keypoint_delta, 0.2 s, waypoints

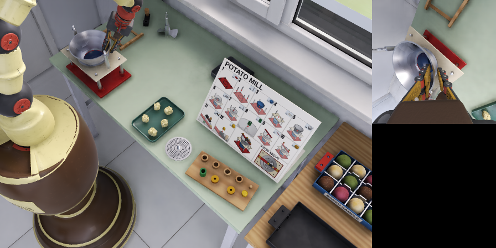R -324 1084 1060, -46 89 3, 88 46 -7, 19. Base. Camera 1254, 0 85 53, 100 0 0

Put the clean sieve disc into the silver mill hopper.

R500500500496497500504502499 B500500500
